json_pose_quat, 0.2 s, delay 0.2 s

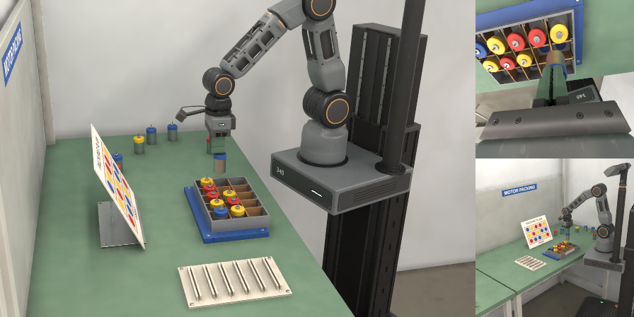R 404 -57 164, 0 -1 -100, -32 -95 1, 2. Base. Camera 1177 1202 770, -51 -76 -40, -84 54 3
{"arm": {"position": [0.404, -0.057, 0.164], "rotation": [0.005, 0.987, -0.162, 0.000], "gripper": 0.002}, "base": [0.000, 0.000, 0.000]}

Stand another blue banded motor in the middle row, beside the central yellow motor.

{"arm": {"position": [0.404, -0.024, 0.132], "rotation": [0.002, 0.987, -0.162, -0.001], "gripper": 0.001}}
